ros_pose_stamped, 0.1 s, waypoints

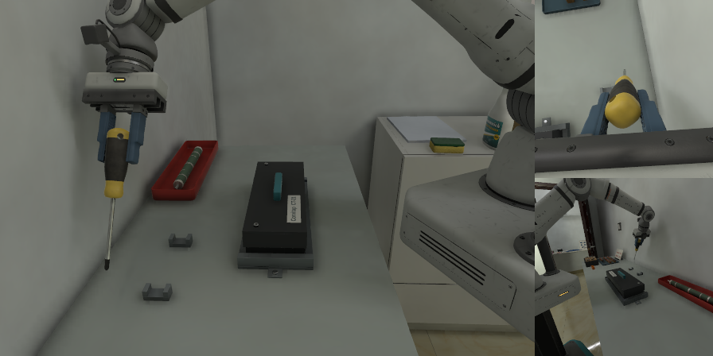R 254 659 214, -50 29 -81, 51 86 0, 33. Base. Camera -323 661 422, 84 -35 -43, -39 -92 -2
pose: {position: {x: 0.2538, y: 0.6585, z: 0.2143}, orientation: {x: -0.250, y: -0.919, z: -0.080, w: 0.295}}
gripper: {position: 0.0326}
base: {forward: 0.0000, left: 0.0000, turn_left: 0.000}

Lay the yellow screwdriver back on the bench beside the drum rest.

pose: {position: {x: 0.2669, y: 0.6638, z: 0.1743}, orientation: {x: -0.254, y: -0.915, z: -0.084, w: 0.303}}
gripper: {position: 0.0231}
base: {forward: 0.0001, left: 0.0000, turn_left: 0.001}
